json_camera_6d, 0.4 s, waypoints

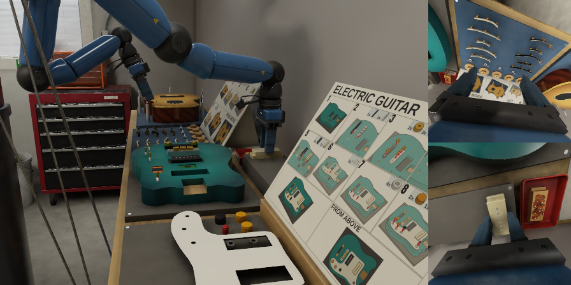R 163 14 1082, -2 96 28, -19 -28 94, 35. L -251 -178 1318, 34 86 38, -33 -27 91, 94. Base. Camera 1260, 1 -96 -28
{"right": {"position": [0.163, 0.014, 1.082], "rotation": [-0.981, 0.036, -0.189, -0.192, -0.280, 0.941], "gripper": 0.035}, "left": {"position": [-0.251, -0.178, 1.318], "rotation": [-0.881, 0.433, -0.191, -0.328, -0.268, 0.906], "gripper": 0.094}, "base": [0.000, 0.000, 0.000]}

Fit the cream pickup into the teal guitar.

{"right": {"position": [0.138, -0.013, 1.054], "rotation": [-0.981, 0.038, -0.190, -0.193, -0.281, 0.940], "gripper": 0.024}, "left": {"position": [-0.251, -0.178, 1.318], "rotation": [-0.882, 0.430, -0.192, -0.328, -0.268, 0.906], "gripper": 0.094}, "base": [0.000, 0.000, 0.000]}
